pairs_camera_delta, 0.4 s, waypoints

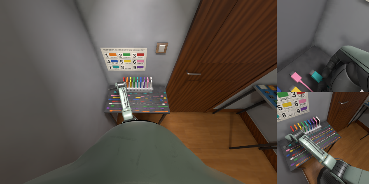R -229 3 1009, -18 65 74, -20 -76 62, 1, tips 22 41 129, 24 69 130, 8 53 78, -13 51 69. Base. Camera 1644, 0 -58 -82

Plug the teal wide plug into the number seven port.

position x=+39 y=+14 z=-80 rotation rx=-0.2 ry=+2.5 rz=+3.7 grip=-1 thumb thumb_x=+1 thumb_y=+8 thumb_z=-4 index index_x=+1 index_y=-6 index_z=-3 middle middle_x=+0 middle_y=+1 middle_z=-2 ring ring_x=-1 ring_y=+1 ring_z=-1 | base forward=+0 left=+0 turn_left=+0.0
